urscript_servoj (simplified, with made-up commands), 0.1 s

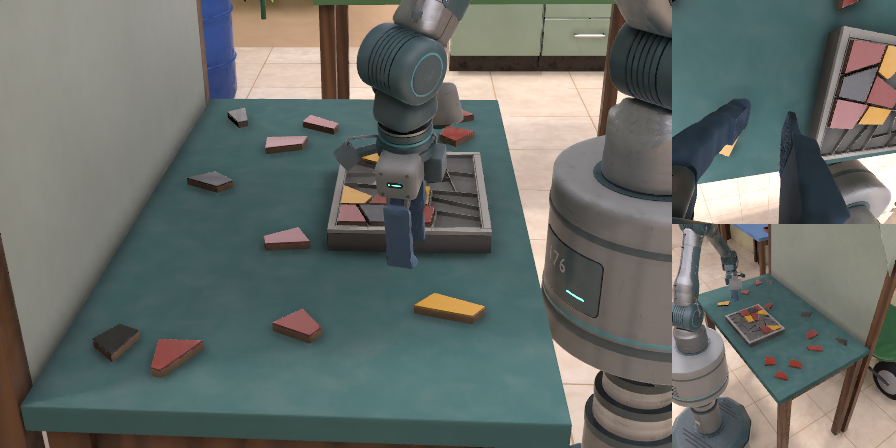R joints -14 24 118 -12 49 -121, 447 60 67, -14 -20 -97, -58 -78 24, 42. Torso joints 140. Base. Camera 869 1006 604, -29 -85 -45, -94 33 -2
servoj([-0.2366, 0.4191, 2.0612, -0.2091, 0.8592, -2.1092])
rq_move(136)
set_torso([0.140])
set_base([0.000, 0.000, 0.0000])

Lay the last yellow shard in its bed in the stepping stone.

servoj([-0.3379, 0.4798, 2.0273, -0.1609, 0.8648, -1.9728])
set_base([0.000, 0.000, 0.0002])
